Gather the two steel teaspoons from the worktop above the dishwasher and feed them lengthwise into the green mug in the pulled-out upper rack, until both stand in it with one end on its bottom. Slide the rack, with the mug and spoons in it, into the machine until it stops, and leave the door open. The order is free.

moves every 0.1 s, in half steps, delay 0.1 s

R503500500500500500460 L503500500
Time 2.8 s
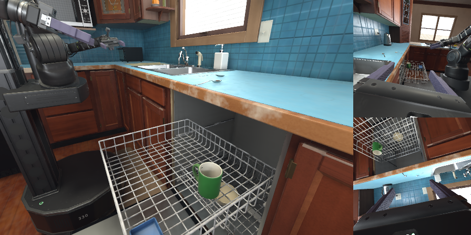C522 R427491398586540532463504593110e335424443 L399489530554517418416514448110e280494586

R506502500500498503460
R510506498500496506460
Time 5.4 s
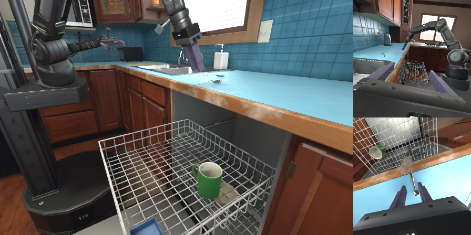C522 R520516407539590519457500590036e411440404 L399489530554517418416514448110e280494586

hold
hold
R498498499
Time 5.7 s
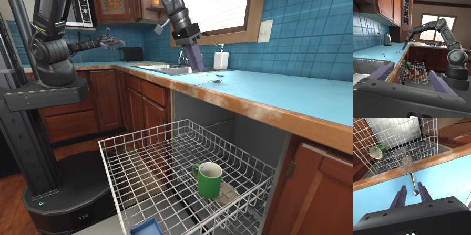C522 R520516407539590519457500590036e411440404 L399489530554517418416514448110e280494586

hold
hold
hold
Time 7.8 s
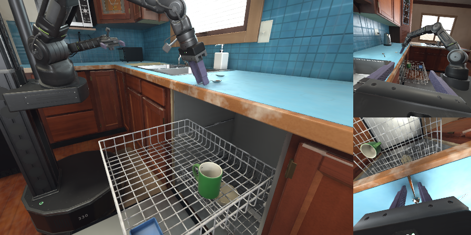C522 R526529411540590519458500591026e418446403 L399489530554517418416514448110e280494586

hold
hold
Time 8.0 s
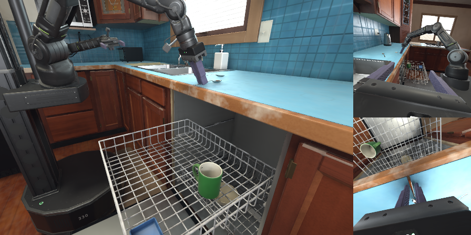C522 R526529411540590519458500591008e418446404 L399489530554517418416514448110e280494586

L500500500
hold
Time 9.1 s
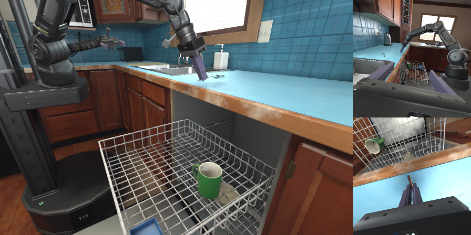C522 R526521409546588514453511587006e413441404 L399489530554517418416514448110e279494586

R485414444466476473500
R479420423458476472500
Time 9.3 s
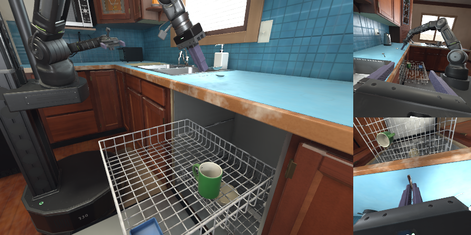C522 R525514406552585510448522583006e410438404 L399489530554517418416514448110e279494586

R474438405453476475500
R470462394448474481500
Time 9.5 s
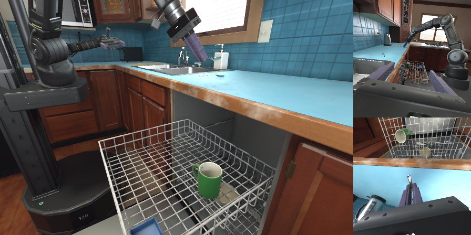C522 R523505396560580501444541572006e402433404 L399489530554517417416514448110e279494586

R470486389445474487500
R471506387444476491500
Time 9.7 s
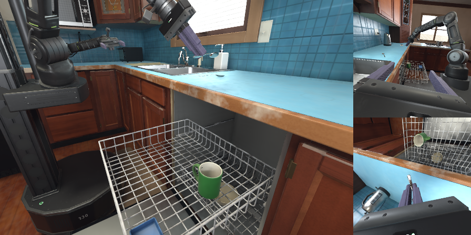C522 R519502384566575491441558556006e396429405 L399489530554517418416514448110e279494586

R474528390443474495500
R478546398443472501500
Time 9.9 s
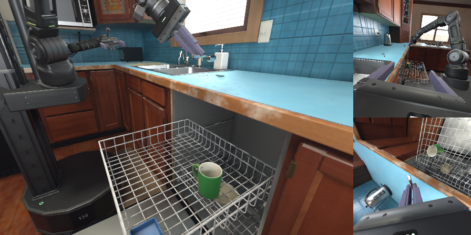C522 R516504372569570482438570536006e392428404 L399489530554517418416514448110e279494586

R484558415447474506500
R491564431450476509500
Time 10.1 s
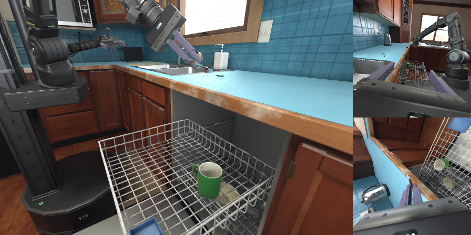C522 R514510361570567475435574514006e393429403 L399489530554517418416514448110e279494586

R495562448457478510500
R499554465468480509500
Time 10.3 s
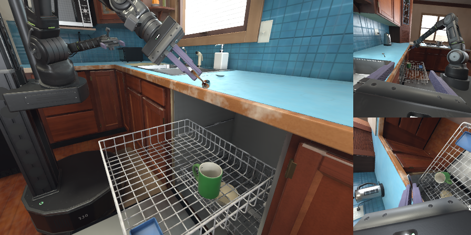C522 R513517354570564470431572494006e396431402 L399489530554517418416514448110e279494586

R501546474474482509500 L500500500
R503544476472484510500
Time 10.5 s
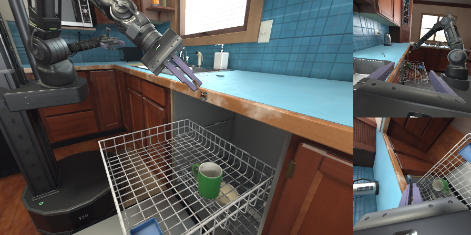C522 R513523351570563468430569482006e400432403 L399489530554517418416514448110e279494586

R505544476471482509500
R512564474461474514500e580546549
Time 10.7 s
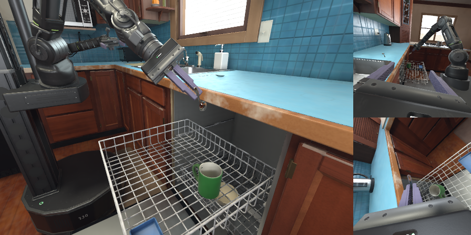C522 R513528349570563466429563470006e405435406 L399489530554517418416514448110e279494586

R519590472449464519500
R534598482443458519500
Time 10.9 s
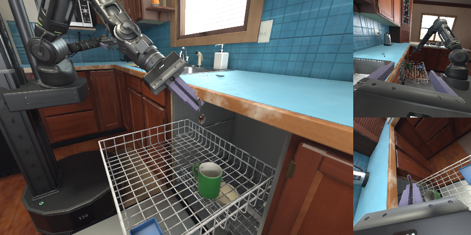C522 R515539345570561464431548446006e419444413 L399489530554517418416514448110e279494586

R541596493444456518500
R547588507450456515500
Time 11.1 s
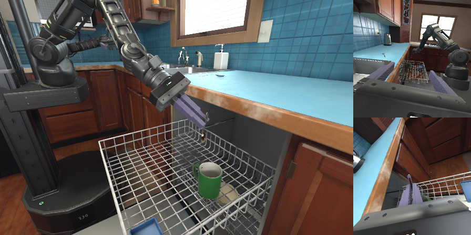C522 R520549344572559464439530427006e430455419 L399489530554517418416514448110e279494586

R552576519457460510500
R550558525466466505500
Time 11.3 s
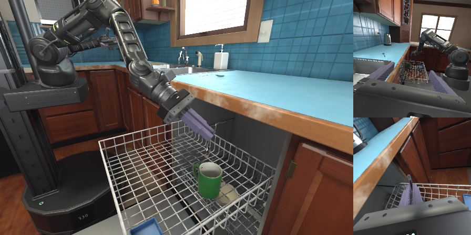C522 R526558346575556466451514414006e436467423 L399489530554517418416514448110e279494586

R543540524475474502500e527574524
R530526518484484500500
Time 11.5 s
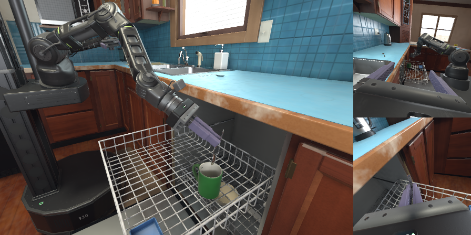C522 R530561348578554468458506409006e438471424 L399489530554517418416514448110e279494586

R519514514490490499500
R508506507
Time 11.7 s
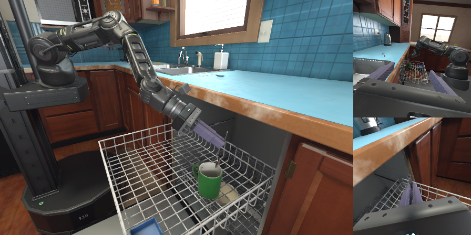C522 R533564350579553469463502407006e440477426 L399489530554517418416514448110e279493586

hold
hold
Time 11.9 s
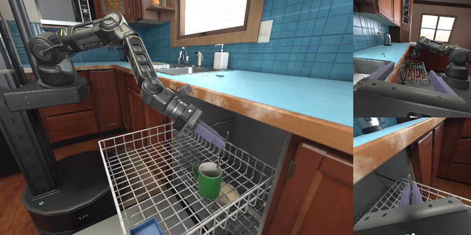C522 R534564350580552470464500407006e440478426 L399489530554517418416514448110e279494586

hold
R497508503
R498520506
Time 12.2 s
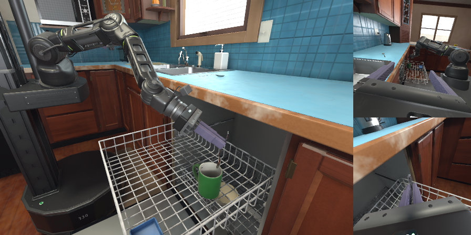C522 R534564350580552470464500407006e440479426 L399489530554517418416514448110e279494586

R496540507499498502500
R493556508500498503500
